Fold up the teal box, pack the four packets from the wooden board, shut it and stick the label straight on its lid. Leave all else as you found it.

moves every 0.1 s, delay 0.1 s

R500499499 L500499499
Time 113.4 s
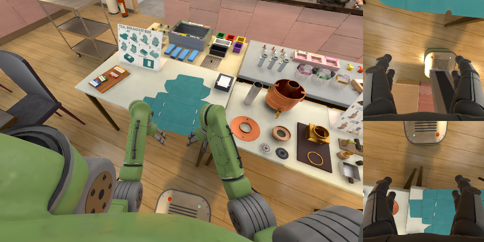C558 R526664318500600500402500521126t518426647i518574647m482574647r482426647e547618246 L458677333500600500598500479126t518574647i518426647m482426647r482574647e454630257

R500502499 L500502499
R500509499e500510500 L500509499e500509500
R500517499e500518500 L500517499e500518499
R500523499e500522499 L500522499e500522499
R500523499e500522499 L500522499e500522499
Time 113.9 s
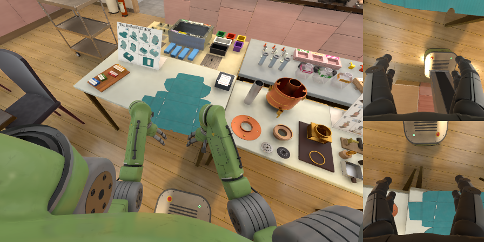C558 R526665318500600500402500521126t518426647i518574647m482574647r482426647e547617246 L458677333500600500598500479126t518574647i518426647m482426647r482574647e454629257

R500519499e500521500 L500520499e500521500
R500512499e500516500 L500513499e500517501
hold
hold
hold
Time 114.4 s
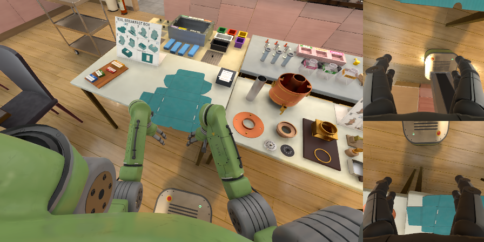C558 R526664318500600500402500521126t518426647i518574647m482574647r482426647e547618246 L457677332500600500598500479126t518574647i518426647m482426647r482574647e454630257

L501500499
R500500499
R500501499 L500501499
R500507499e500507499 L500506499e500507500
R501514499e500515499 L500514499e500514500
R501521499e500520499 L500520499e500519499
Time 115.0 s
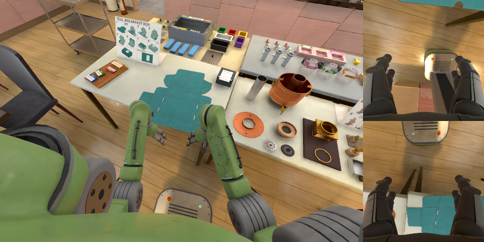C558 R526665318500600500402500521126t518426647i518574647m482574647r482426647e547619246 L458677333500600500598500479126t518574647i518426647m482426647r482574647e454630257

R500523499e500522499 L500523499e500521499
R500521499e500522499 L500522499e500521500
R500516499e500519500 L500516499e500519500
R500508499e500511500 L500507499e500512501
hold
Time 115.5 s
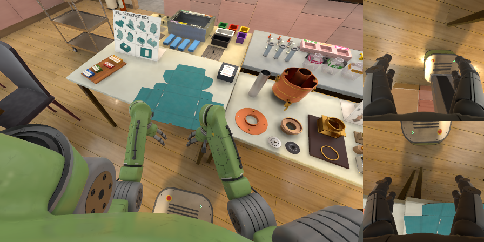C558 R526665318500600500402500521126t518426647i518574647m482574647r482426647e547618246 L458677332500600500598500479126t518574647i518426647m482426647r482574647e454629257

hold
hold
hold
R500498499 L500498499
R500492499e500493500 L500492499e500493500
R500484499e500484500 L501484499e500484500
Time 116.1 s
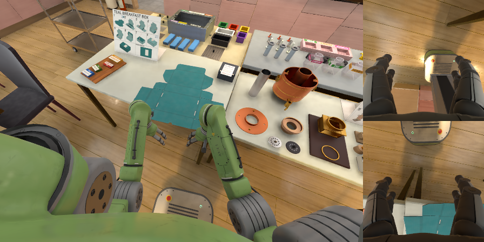C558 R526664318500600500402500521126t518426647i518574647m482574647r482426647e547618246 L457677332500600500598500479126t518574647i518426647m482426647r482574647e454630257

R500478499e500478500 L501478499e500478500
R500476499e500477500 L500476499e500477500
R500477499e500477500 L500478499e500478500
R500482499e500482500 L500483499e500482500
R500491499e500490499 L500491499e500490500
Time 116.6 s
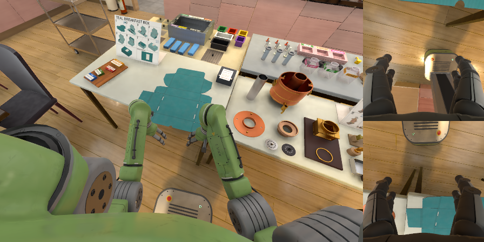C558 R526664318500600500402500521126t518426647i518574647m482574647r482426647e547617246 L458676333500600500598500479126t518574647i518426647m482426647r482574647e454629257

L500497499
hold
hold
hold
B500501500
B503507497
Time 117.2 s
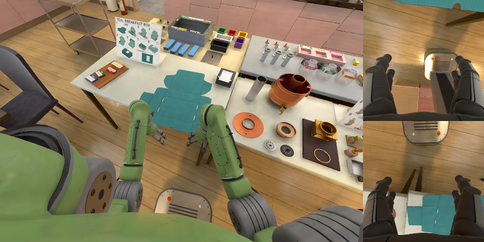C558 R526664318500600500402500521126t518426647i518574647m482574647r482426647e547618246 L458677332500600500598500479126t518574647i518426647m482426647r482574647e454630257

R500499499 B507516494
B511526490
B515536486
B519544483
B522550481
